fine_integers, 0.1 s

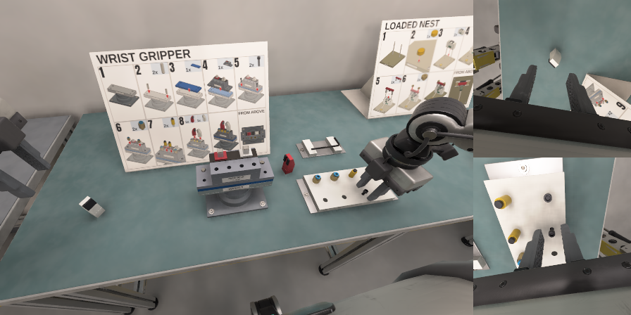R 280 -382 901, 0 0 -100, -100 -7 0, 27. L 379 280 1033, 0 0 -100, 100 -9 0, 46. Base. Head -13 50. Camera 115 -18 1309, 63 -15 -76, -23 -97 0
28021,-38158,90148,22945,-21442,43,2703,37927,28006,103349,23116,21220,-4,4598,0,0,0,-2310,8680

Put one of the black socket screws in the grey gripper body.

28022,-38157,90167,22945,-21444,46,3,37934,27995,103366,23118,21220,3,4598,-10,1,-1,-2307,8679
